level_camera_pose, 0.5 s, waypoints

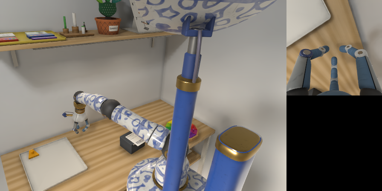R -374 793 1056, -12 99 8, 35 -3 94, 32, tips 0 -24 146, 21 12 147, -21 12 147. Base. Camera 856, 2 44 90, 100 -5 0
R406698514488599508535497594032t500500500i500500500m500500500 B500500500

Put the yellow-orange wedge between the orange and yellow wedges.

B500563500
